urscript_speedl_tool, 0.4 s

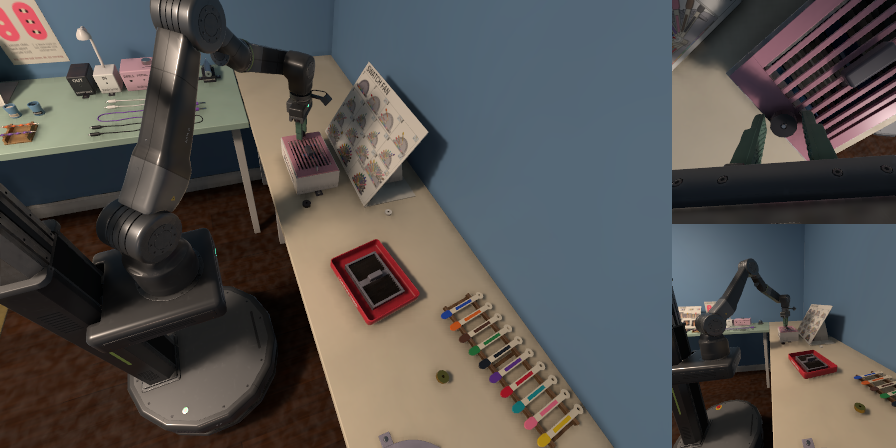R -75 654 923, 0 100 0, -23 0 -97, 37. Base. Camera 749, 5 78 62, 100 -7 0

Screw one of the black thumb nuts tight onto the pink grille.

speedl(in_tool([0.000, 0.000, 0.000, 0.00, 0.00, -0.01]), a=5)
rq_move(255)
set_base([0.000, 0.000, 0.000])
